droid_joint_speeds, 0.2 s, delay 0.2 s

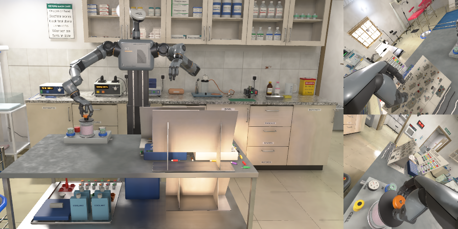R joints 30 56 -37 80 97 -61 -65, 573 -298 183, 1 0 -100, 29 96 0, 34, tips 17 22 124, 26 74 125, 6 71 125, -13 40 66. L joints 10 57 0 130 55 -83 21, 520 286 431, 1 0 -100, -95 30 -1, 12, tips 17 -27 123, 25 -66 125, 6 -44 75, -13 -40 67. Torso joints 908. Base. Camera 2462 216 656, -97 3 -24, 3 100 2

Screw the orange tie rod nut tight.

[-0.12, 0.09, -0.01, 0.24, -0.18, 0.29, 0.51, 0.83, 0.005, 0.051, -0.009, -0.005, -0.021, -0.005, 0.000, -0.023, -0.010, 0.001, 0.002, -0.011, 0.02, 0.00, -0.01, -0.02, 0.00, 0.00, 0.00, 0.87, 0.000, 0.000, 0.000, 0.000, 0.000, 0.000, 0.000, 0.000, 0.000, 0.000, 0.000, 0.000, 0.000, 0.000, 0.000, 0.00]
